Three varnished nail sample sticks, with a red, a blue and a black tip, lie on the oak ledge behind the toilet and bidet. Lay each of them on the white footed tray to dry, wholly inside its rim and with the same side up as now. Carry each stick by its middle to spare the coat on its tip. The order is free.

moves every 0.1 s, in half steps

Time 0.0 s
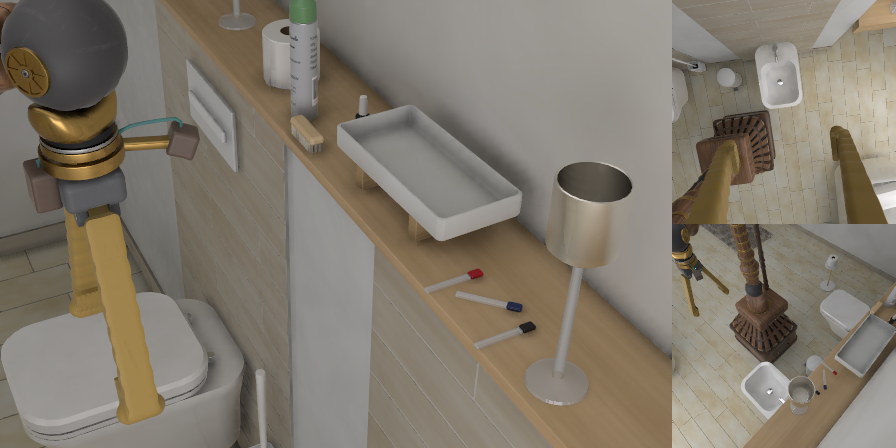C536 R446676428500600500545500411140

R500500500500500500460
R511502509501504496460
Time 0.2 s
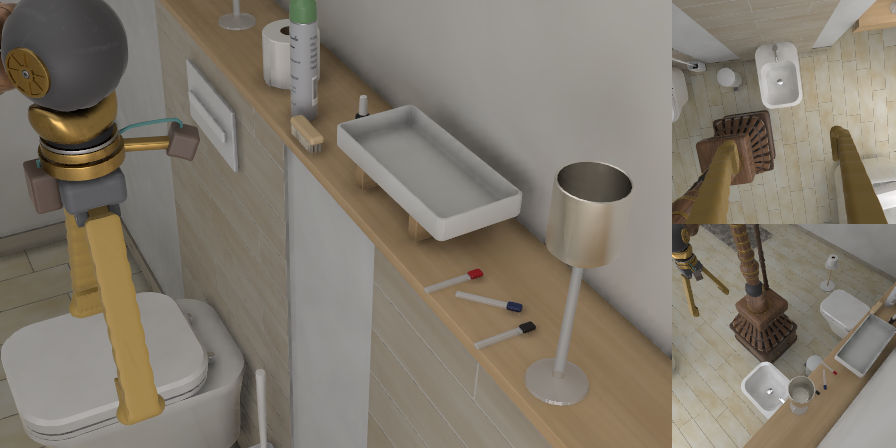C536 R446676428500600500545500410140

R525508524501512488460
R543516540500516486500
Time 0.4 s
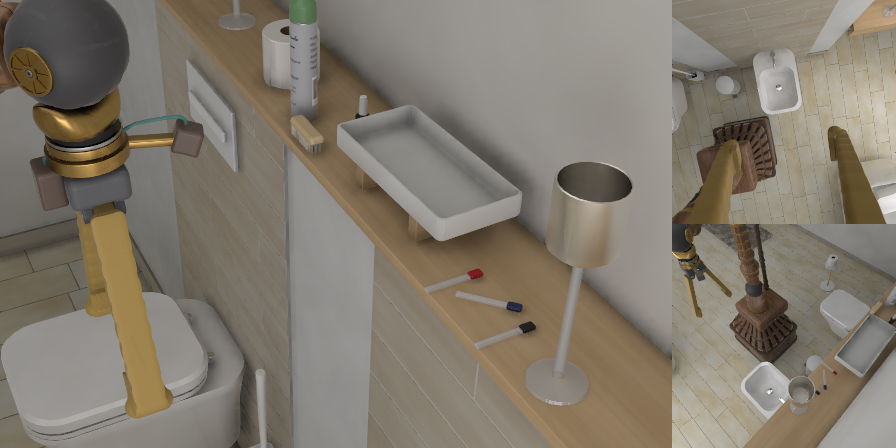C536 R450677431505600500540498408130

R556524554501518484460
R566528563502518482460
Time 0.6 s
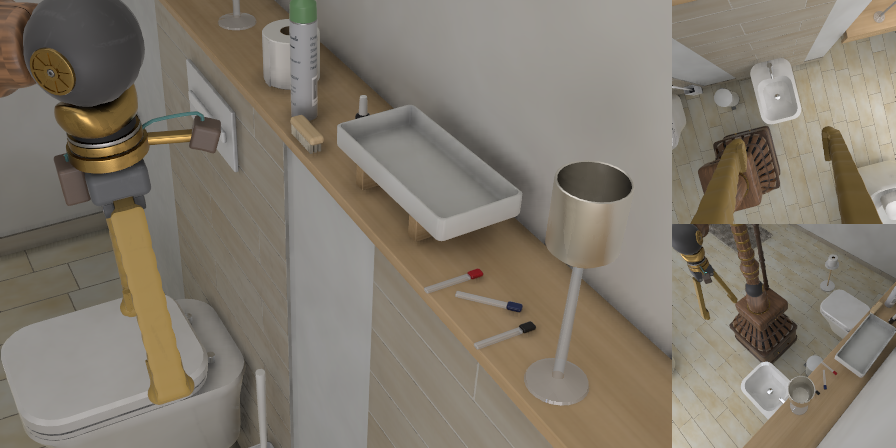C536 R456680437510600499533496406112

R570528568503518481460
R575530571503516481460
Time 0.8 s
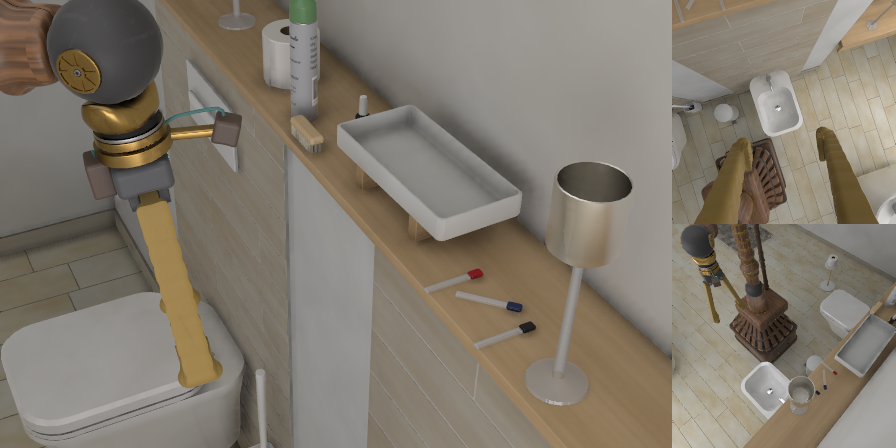C536 R464684445516599499527494404098

R575532571502516482460
R575530571502518482460
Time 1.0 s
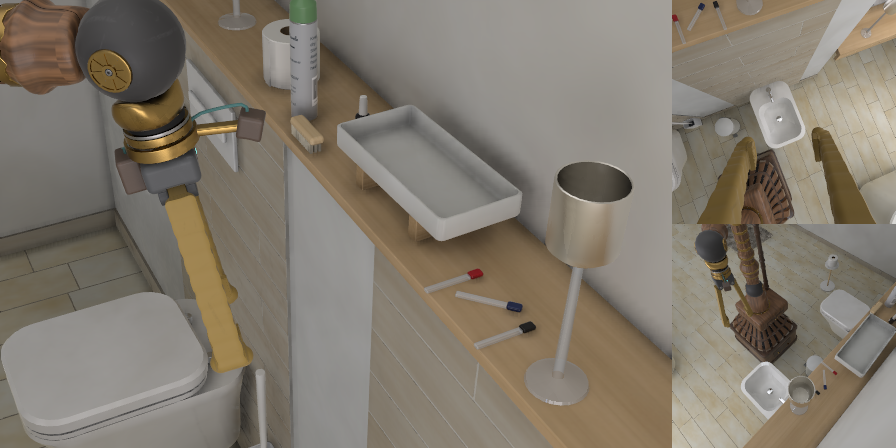C536 R472687452521598497520493402083

R574530573503518481460
R574530573503516481460
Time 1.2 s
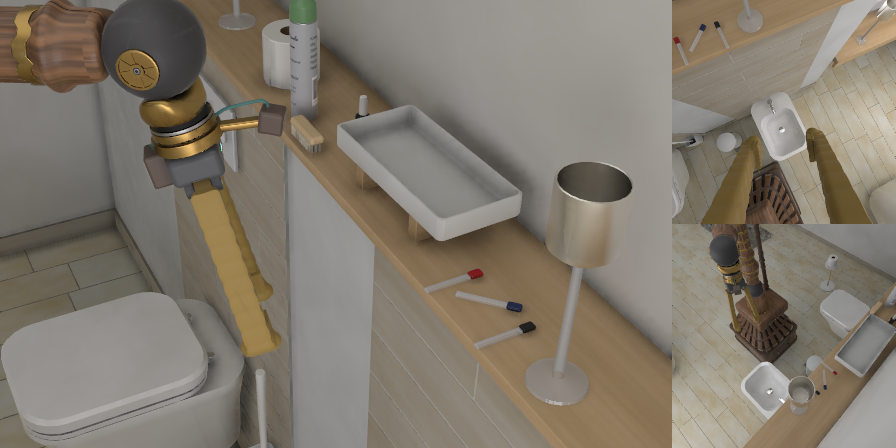C536 R480690460527596496513492401065

R575532571503516481460
R577532572503518481463
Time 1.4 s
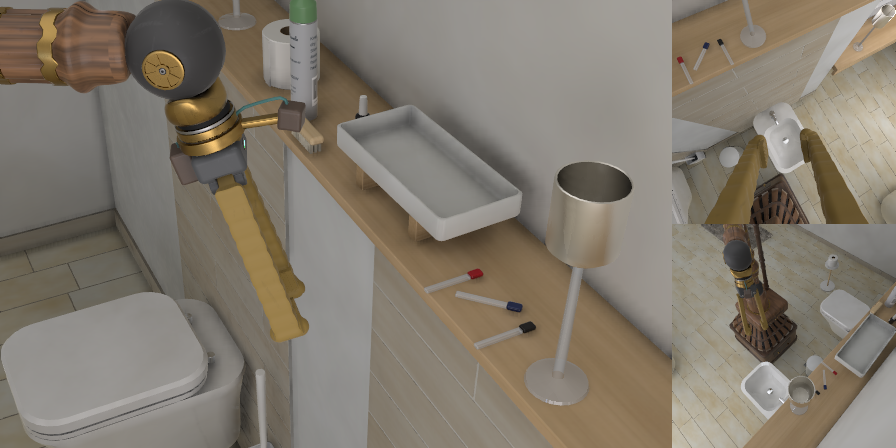C536 R488694468533594494506492401047

R574532573503518481500
R574532573503516481500
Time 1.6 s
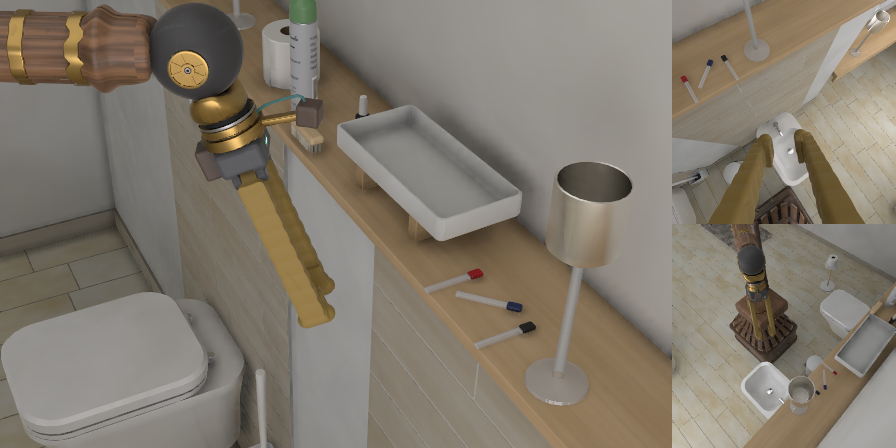C536 R496697476538592492499492400029

R575530571503516481500
R575530571502516482500
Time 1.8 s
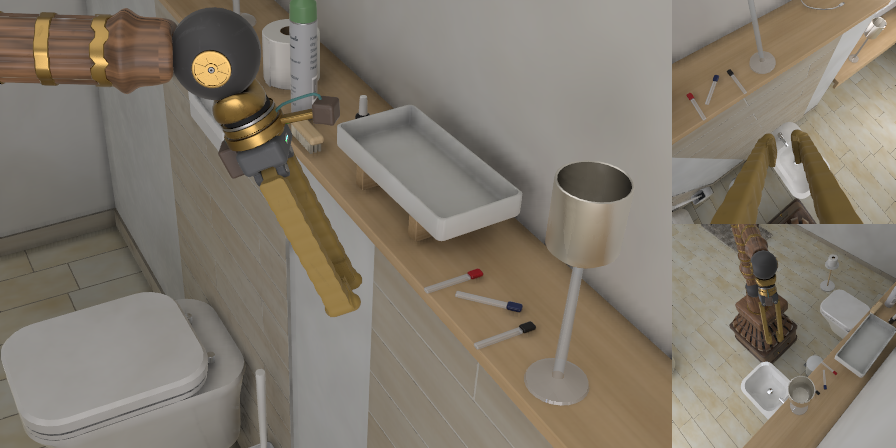C536 R504700483543590490492492401023

R575532571502516482500
R575534571503516481500
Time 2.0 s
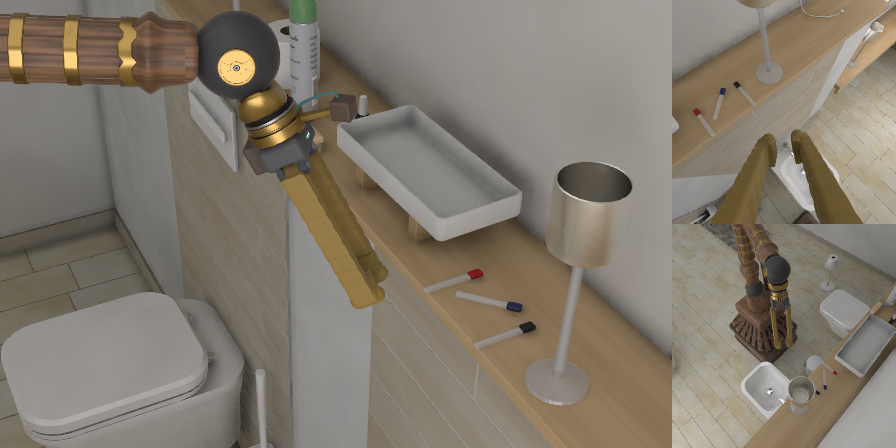C536 R512704491547587487485493401023

R575534571503516481500
R576536567502516482500
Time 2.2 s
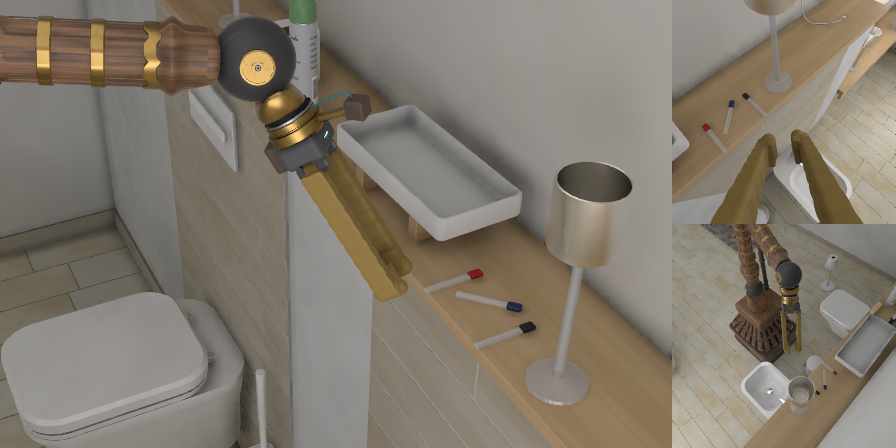C536 R520708499552584484478495402023

R578540563502516482500
R577542561502518482500
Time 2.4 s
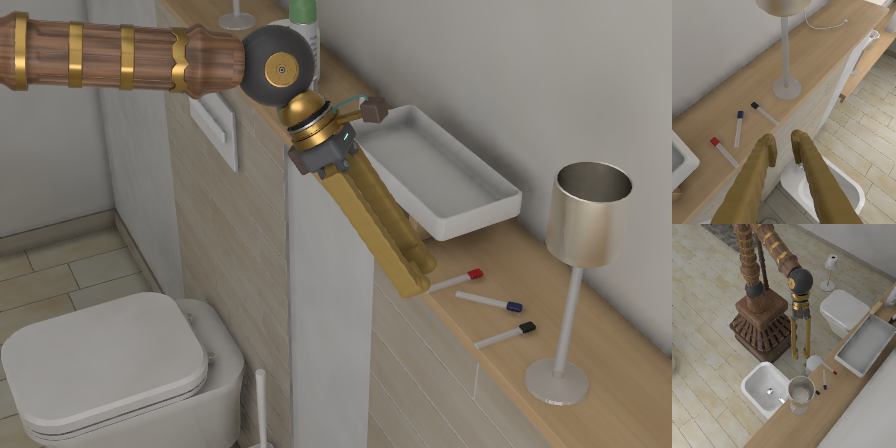C536 R526711504555582482474496404023

R577544561502516482500
R580548557503512485500
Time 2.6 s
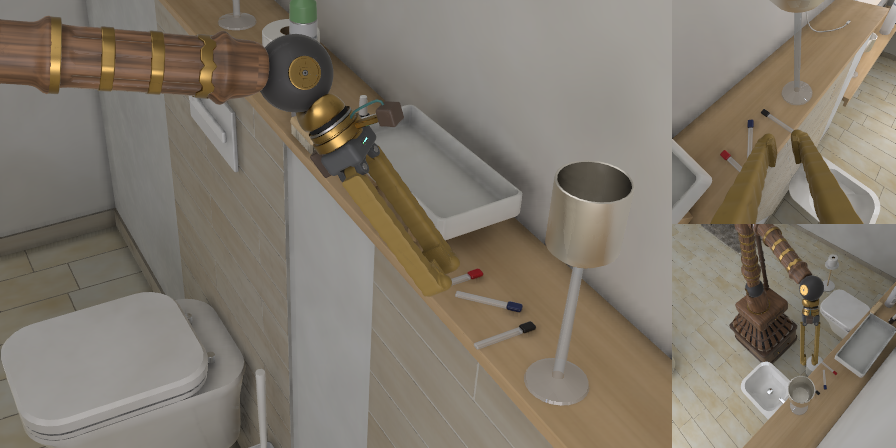C536 R537717512559578478466499406023

R580550553
R575548547
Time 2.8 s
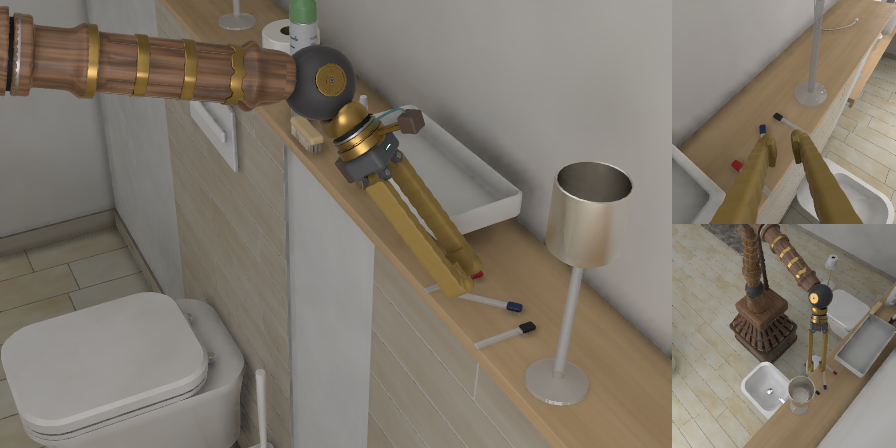C536 R545723517559577477464500407023

R565544540
R550536530
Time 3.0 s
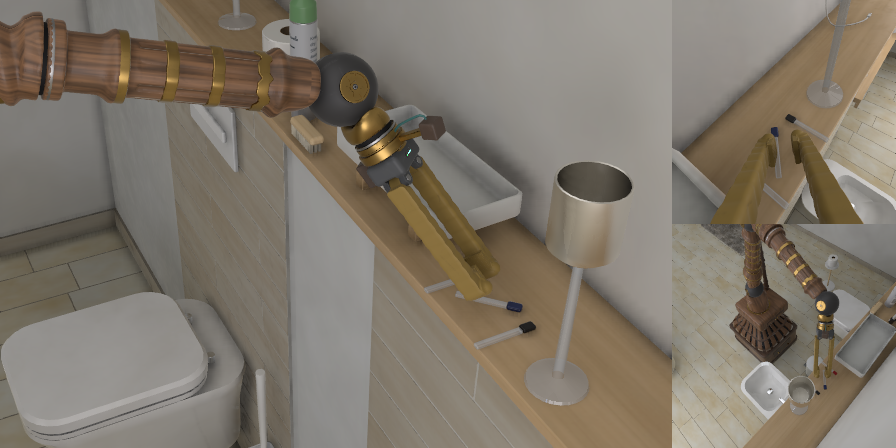C536 R552727521559577477464500407023

R537526520
R521514512
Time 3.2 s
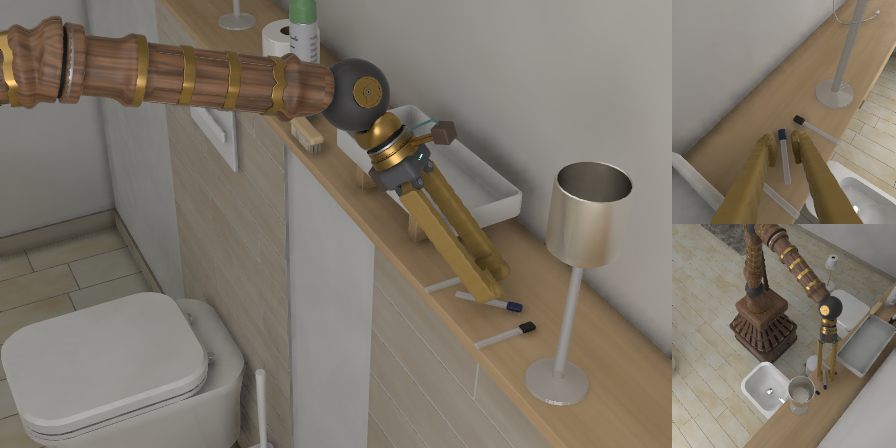C536 R555729523560577477464500407023

hold
R500500500
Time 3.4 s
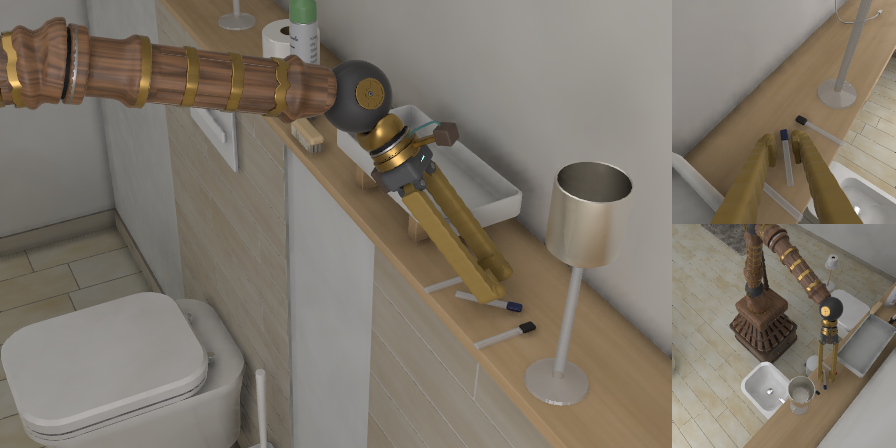C536 R556730523560577477465500406023

hold
hold
R500502500
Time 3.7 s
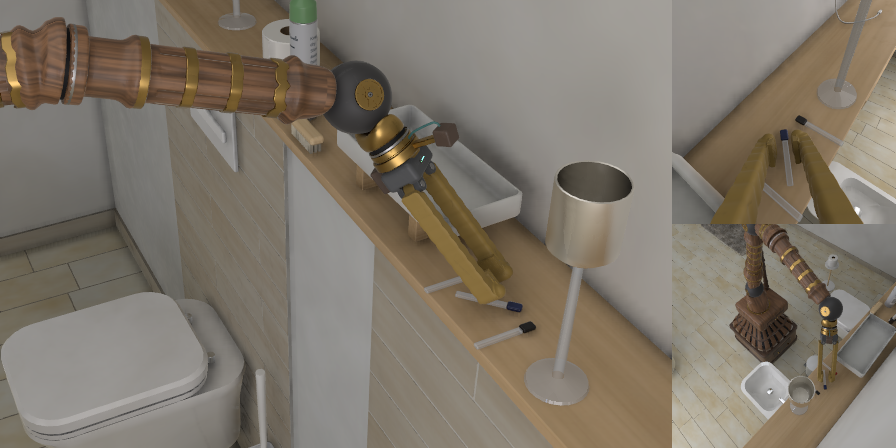C536 R556730523560577477465500406023

R501506498
R502510497
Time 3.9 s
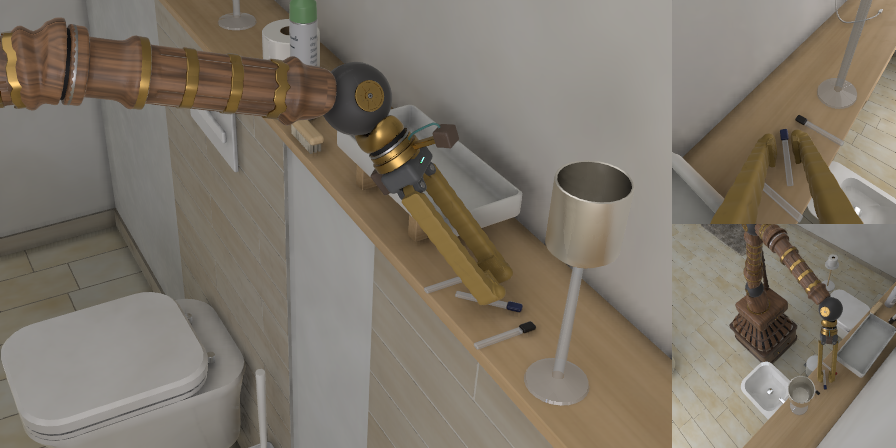C536 R556731523560577477465500406023

R502510497
R501510498
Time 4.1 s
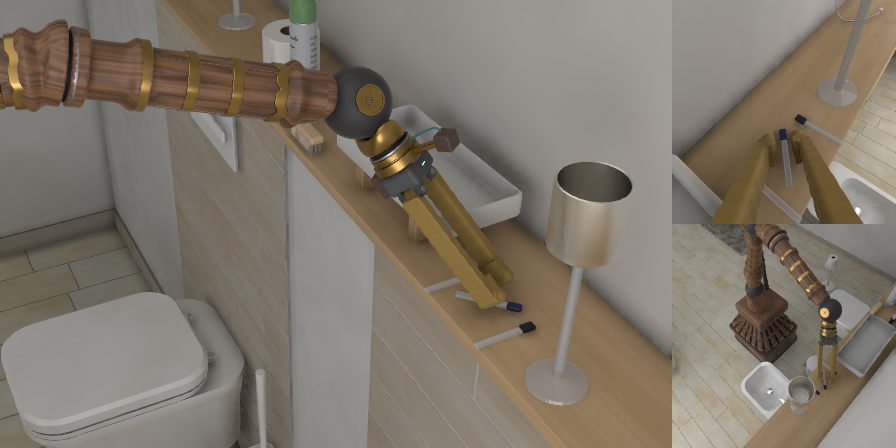C536 R556732523560577478465500406023

R501510498
R501510498
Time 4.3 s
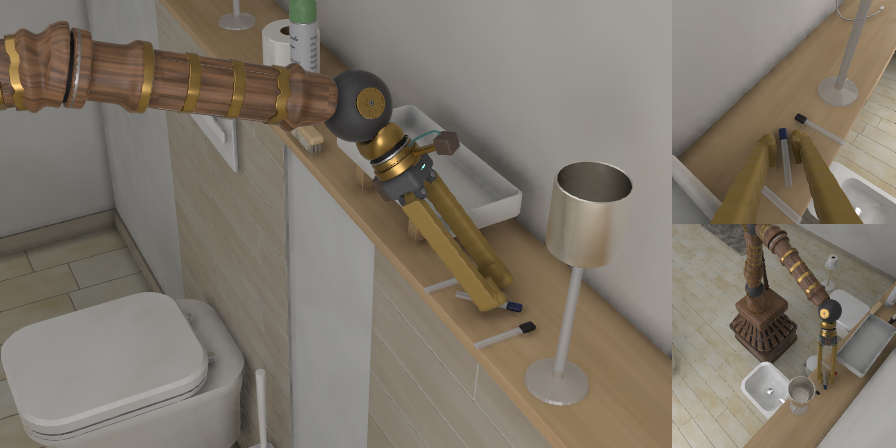C536 R556733523560577478465500406023

R500510500
R500512500
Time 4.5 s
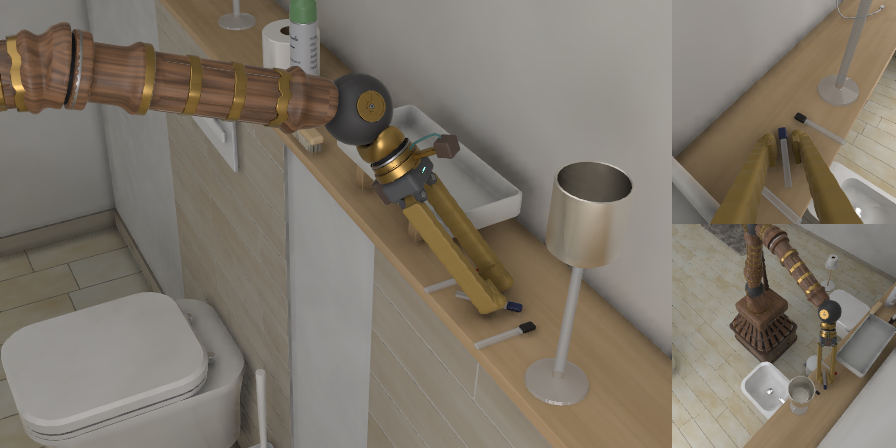C536 R556734523560577478465500406023

R500512500
R500500500
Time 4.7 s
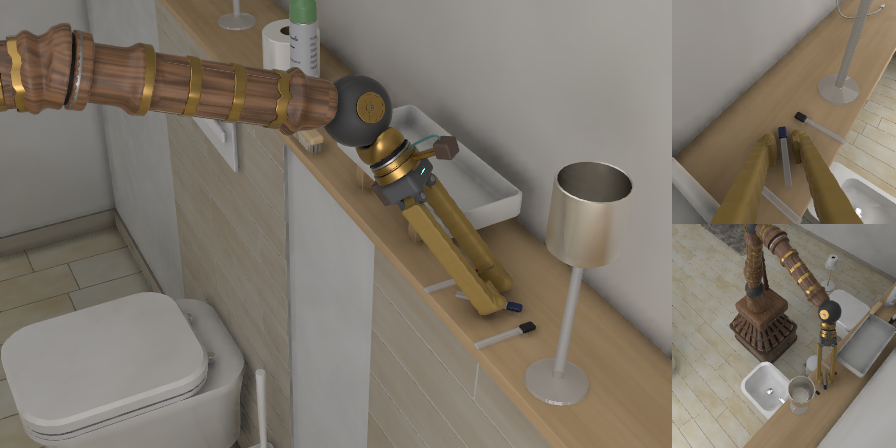C536 R556734523560576477465500406023

hold
hold
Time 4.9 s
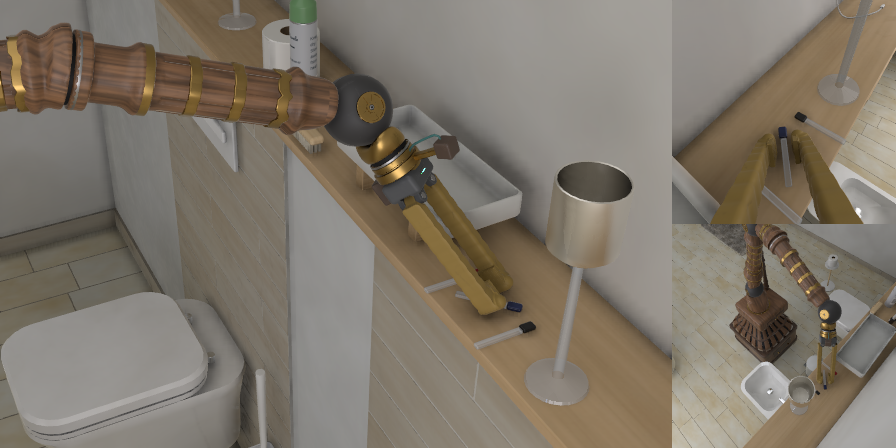C536 R556734523560577477465500406023

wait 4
R500500500500498500490
R500502500500498500490
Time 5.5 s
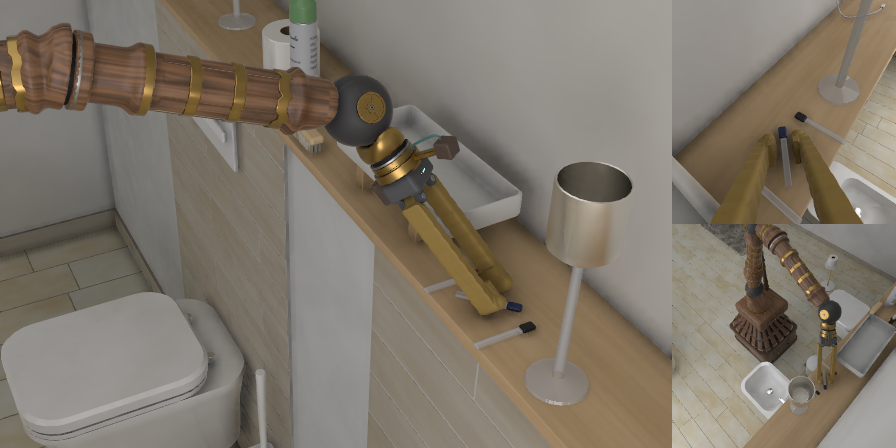C536 R556734523560577478465500406023

R500502500500500500485
hold
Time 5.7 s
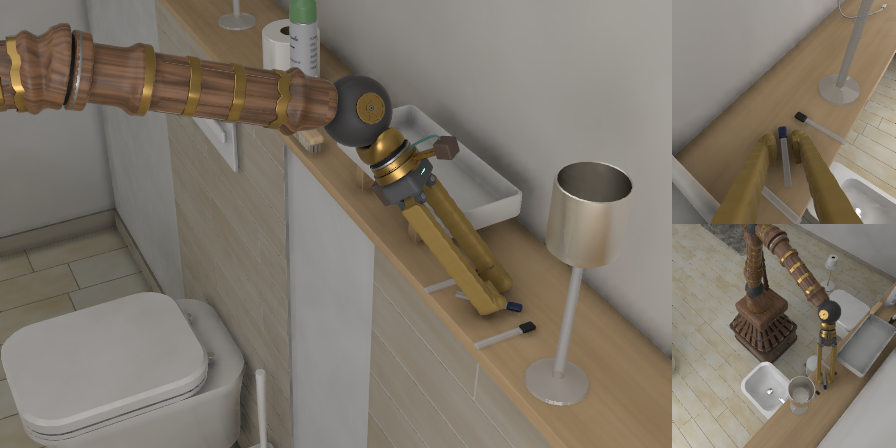C536 R556734523560577478465500406023

hold
hold
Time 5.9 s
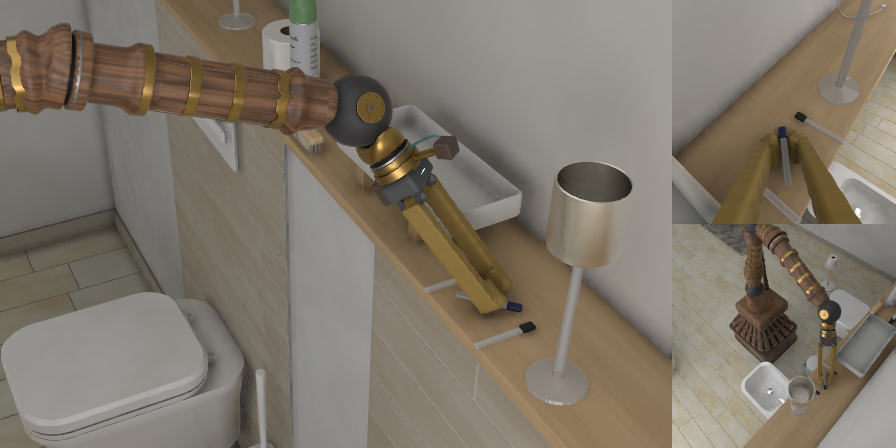C536 R556734523560577478465500406016

hold
hold
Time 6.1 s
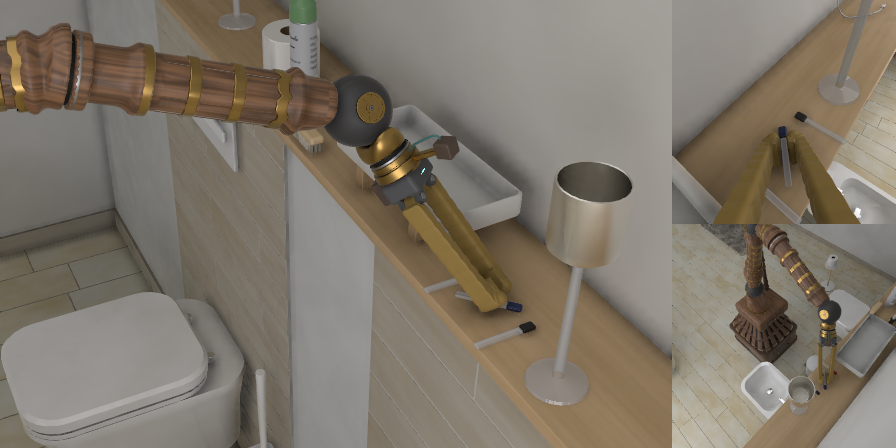C536 R556734523560577478465500406008

hold
hold
R501494498
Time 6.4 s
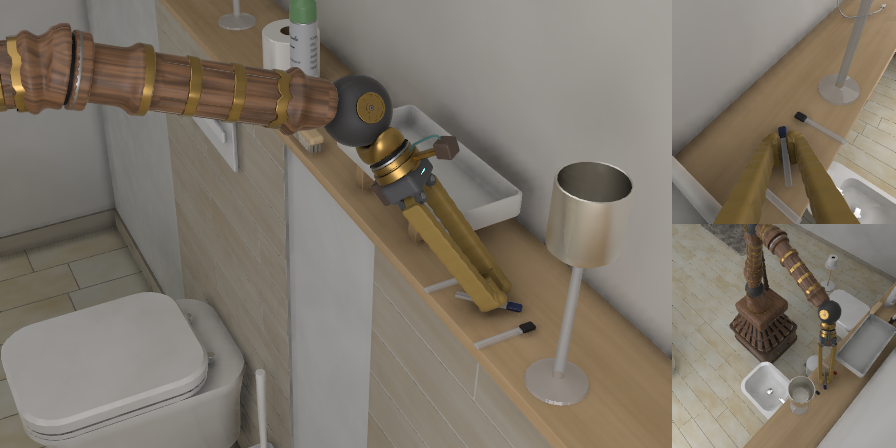C536 R556734523560577478465500406008

R501486498
R500476500
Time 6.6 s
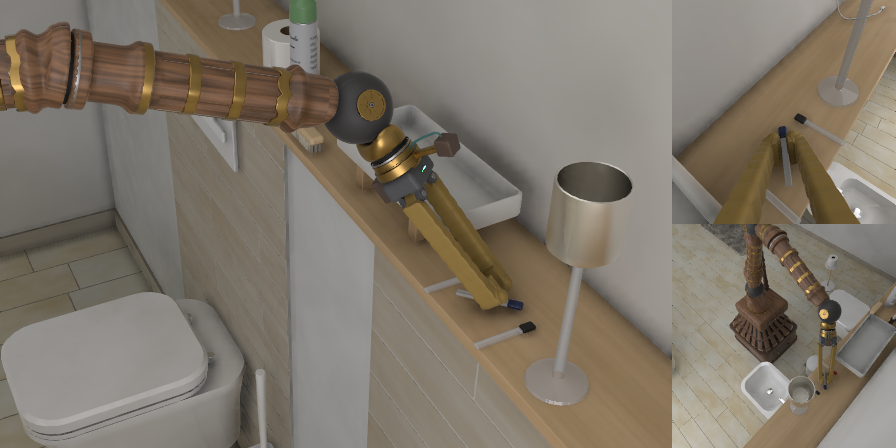C536 R556733523560577478465500406008

R499472502
R500480500
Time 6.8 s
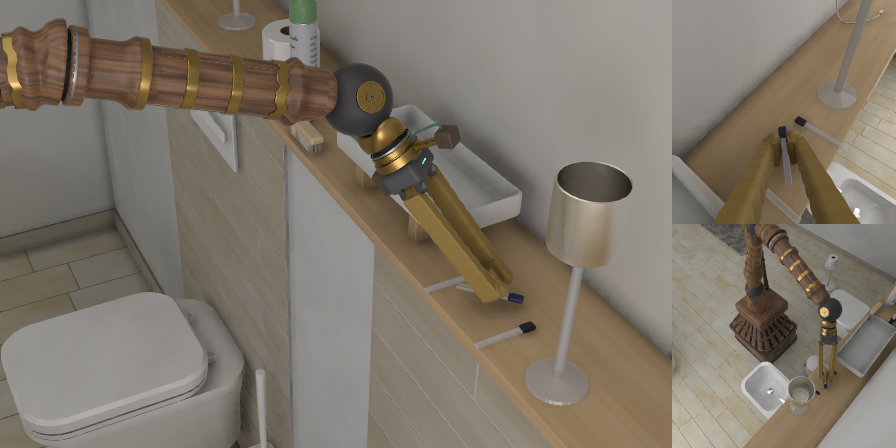C536 R556730523560577478465500406008

R500492500
hold
hold
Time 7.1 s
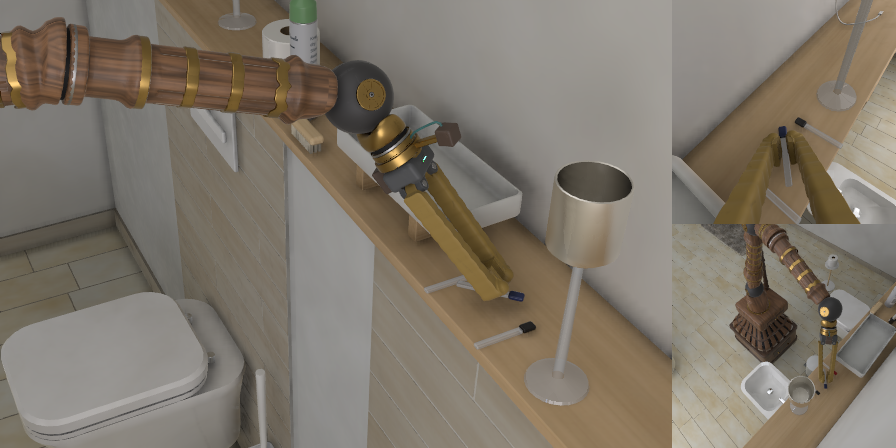C536 R556729523560577478465500406008

R498480506500486500500
R496460517500472500500
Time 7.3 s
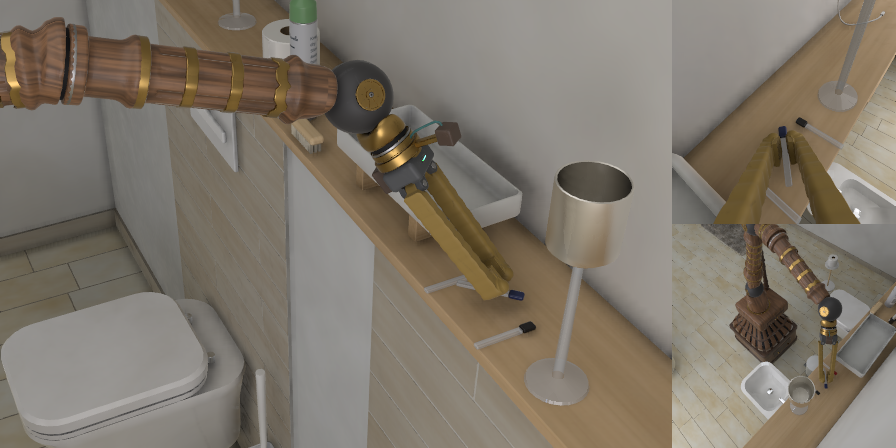C536 R556728523561577480469500405008

R492436526500468500500
R491428535500468500500
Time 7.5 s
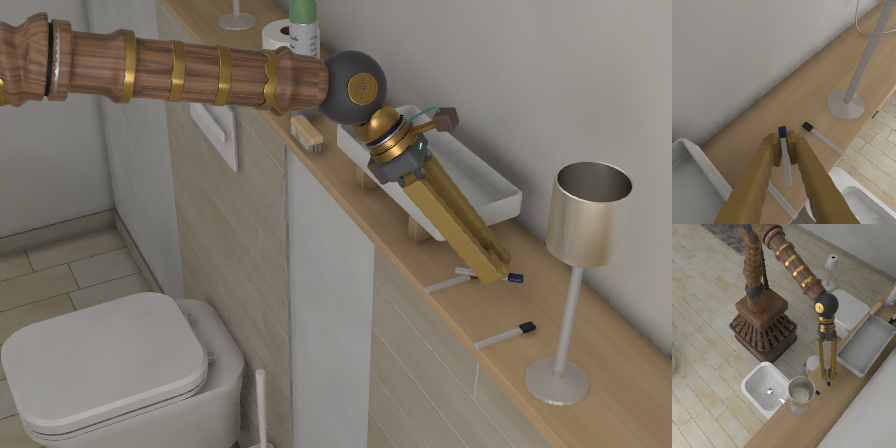C536 R555722526563577487480500402008

R484422549500466500500
R479426565501466498500
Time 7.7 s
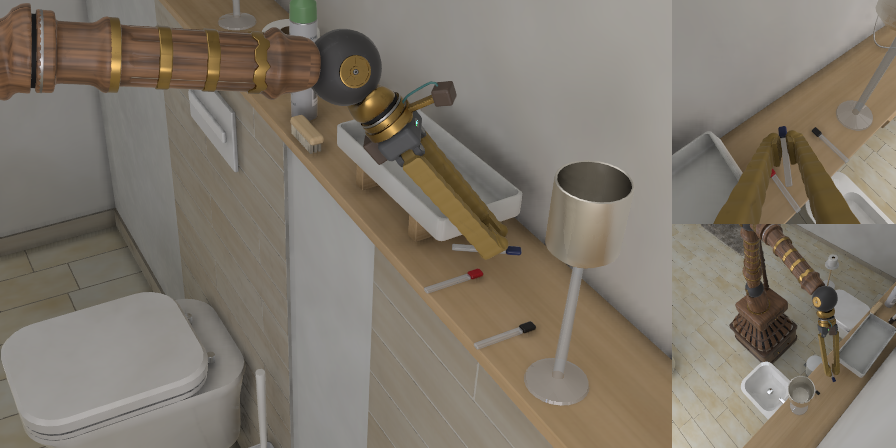C536 R554714531564577495492499400008

R474448583503466499500
R469474597502466501500
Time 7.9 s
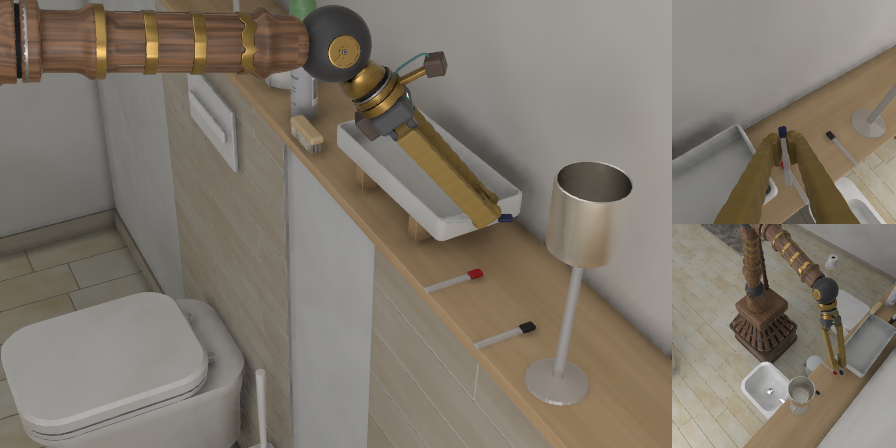C536 R551707539564577503505500400008

R468488603500466500500
R465496604501466498500
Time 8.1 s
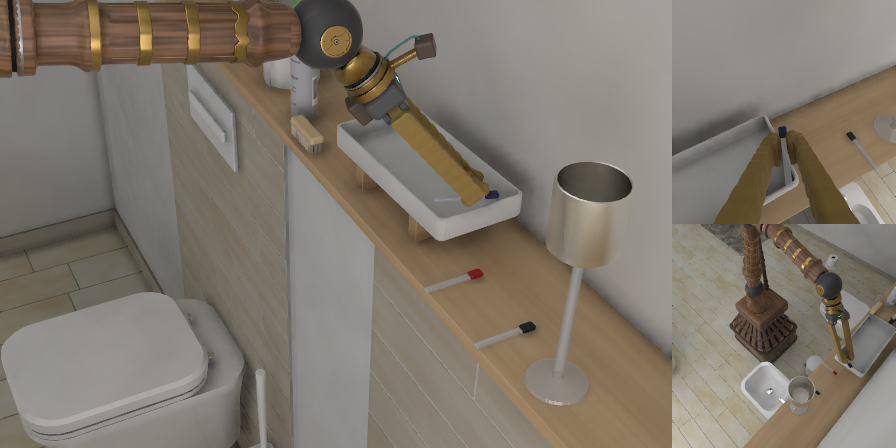C536 R548706551563577510517499401008

R465502604503466499500
R465504604502466501500
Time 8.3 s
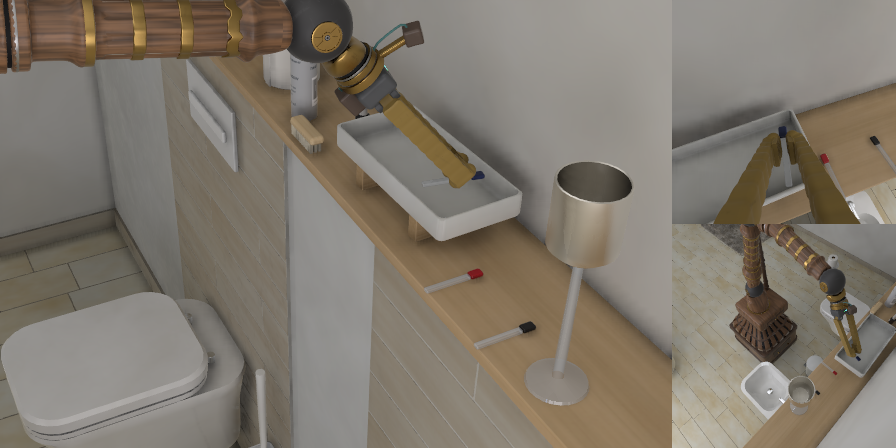C536 R544706562562576518528499404008

R466514602502466501500
R468526596502468501500
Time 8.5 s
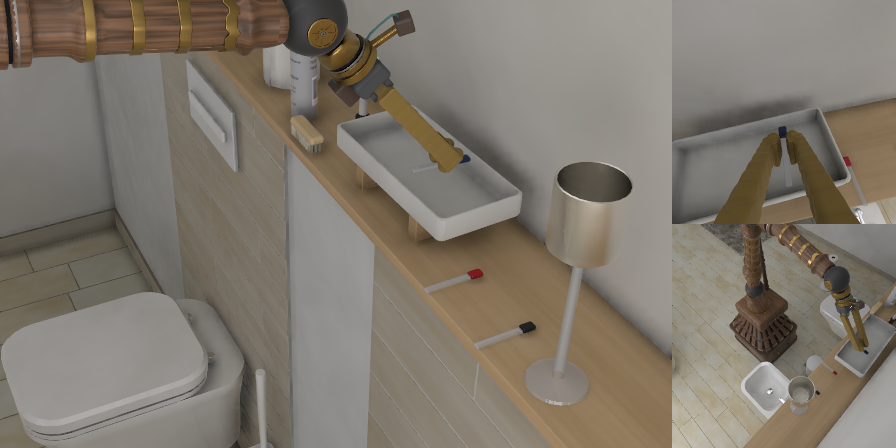C536 R540707573560576525540499408008

R474542576503480502500
R481552557
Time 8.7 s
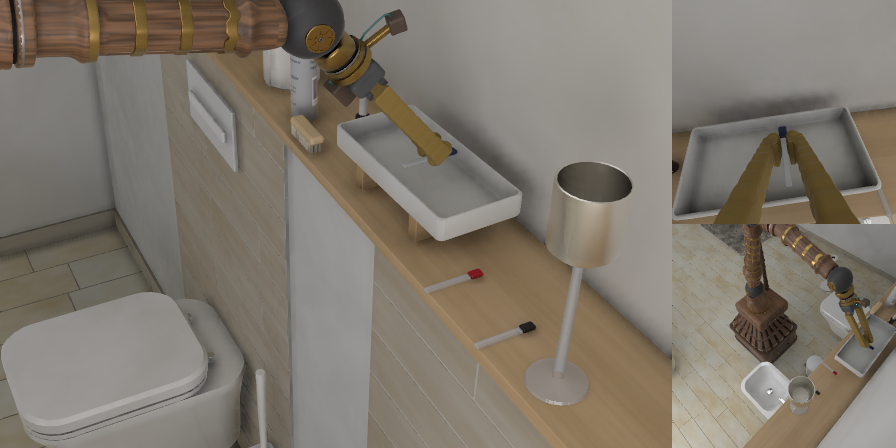C536 R537711581557577530547499412008

R489548531502498501500
R495538516
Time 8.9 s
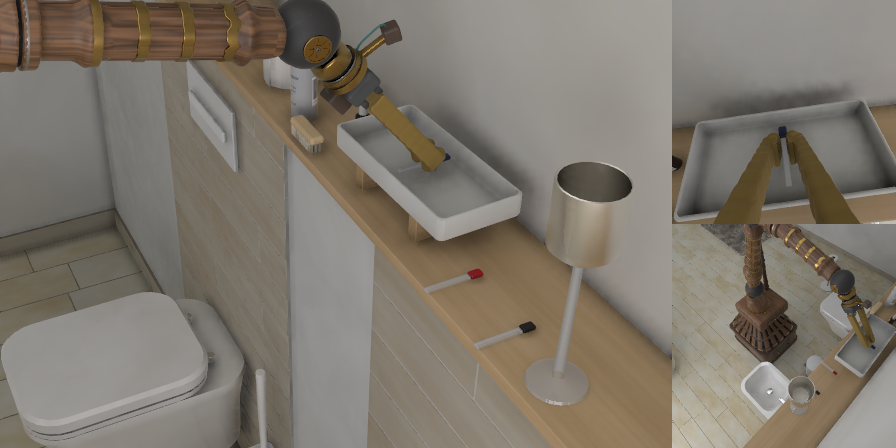C536 R536716585557576530547500412008

R497524505
R499514502502498501512
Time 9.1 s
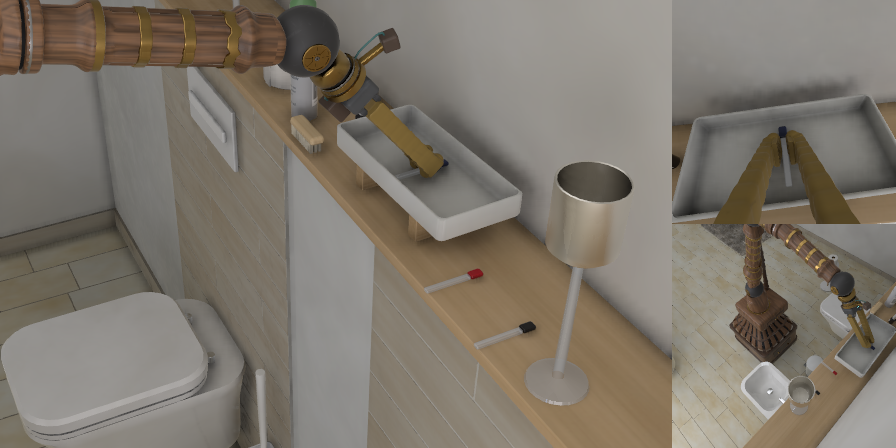C536 R536720586557577530548500412008

R500504500
hold
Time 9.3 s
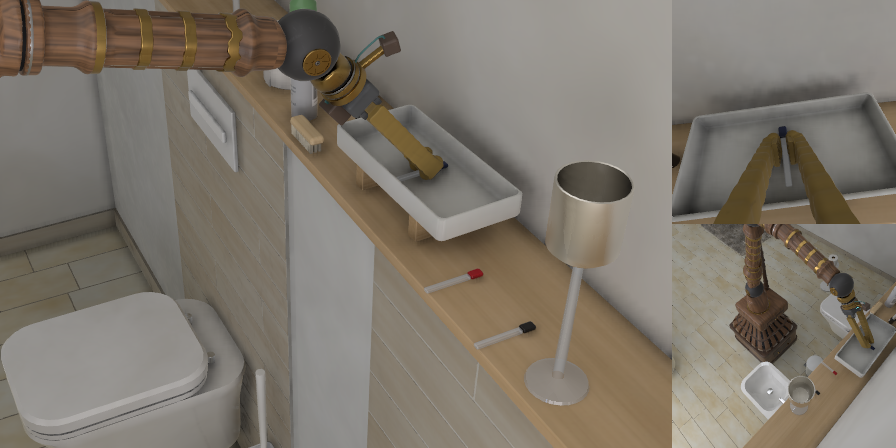C536 R536720586556576531548500412008

R500500500
hold
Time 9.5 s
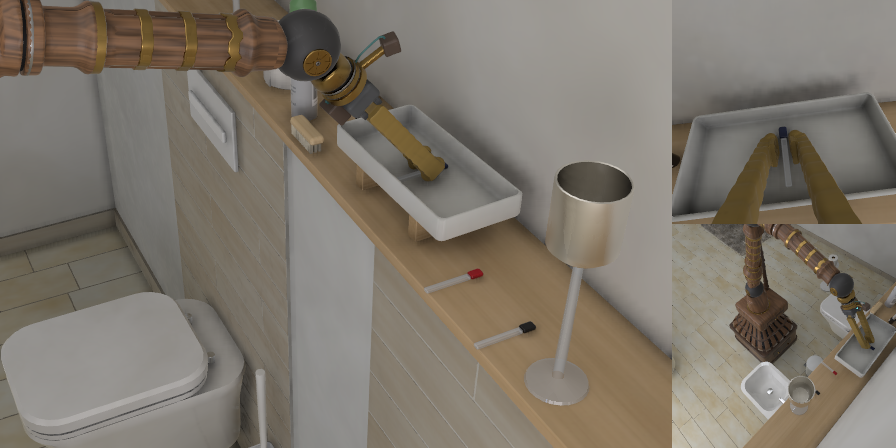C536 R536720586556576531548500412016

hold
hold
hold
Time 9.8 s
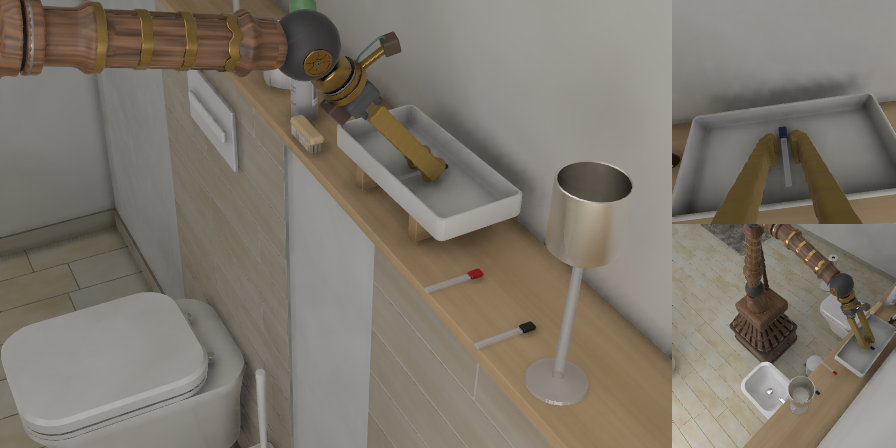C536 R536720586556577531548500412020

R502482494
R501464484
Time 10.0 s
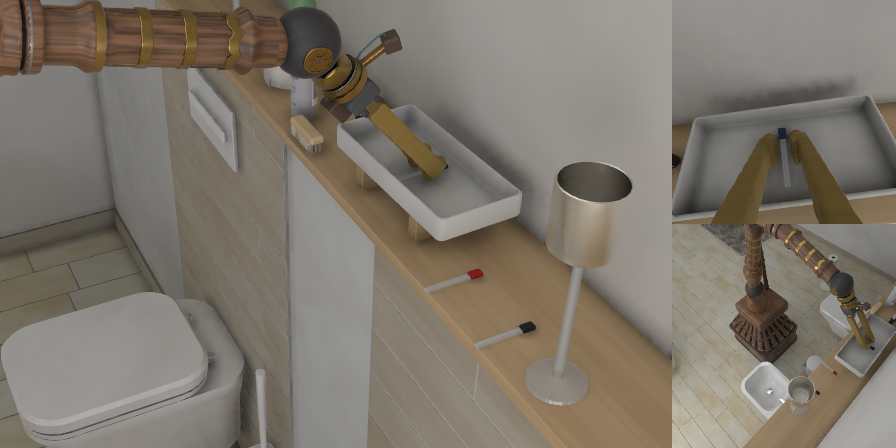C536 R536718585556577531548500412020

R504452462
R507452438
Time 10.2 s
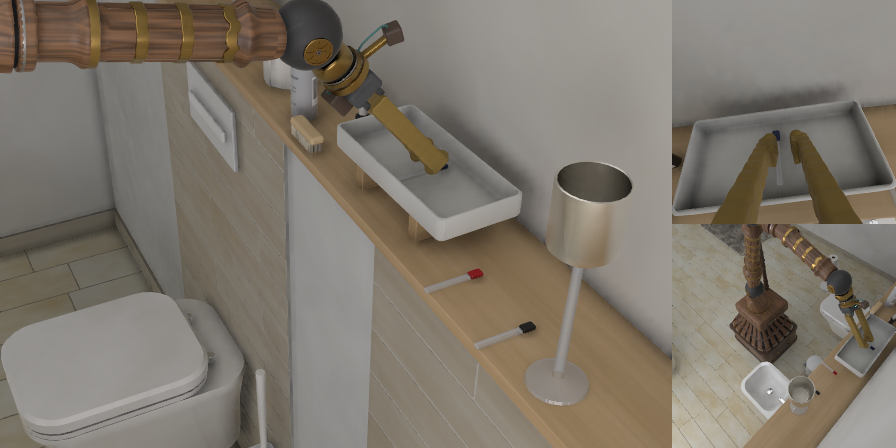C536 R536713580556577531548500413020

R511456414499502497500
R510466401501502496500
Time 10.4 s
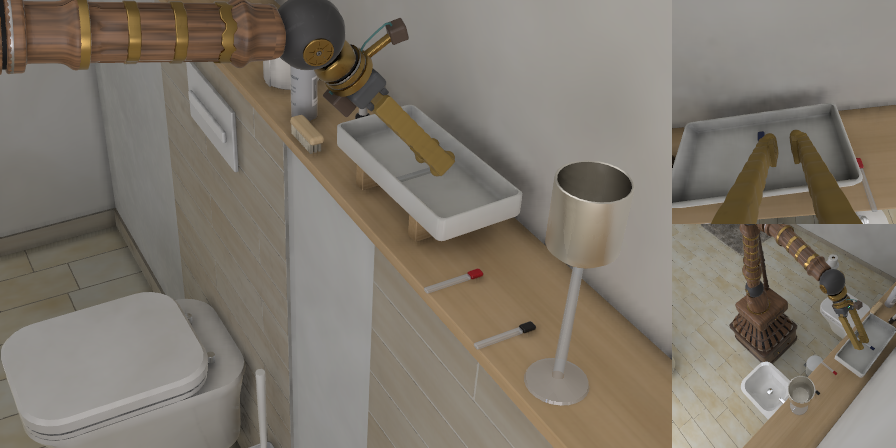C536 R538708571557576531548500412020

R508478393503502495500
R508486390503502492500
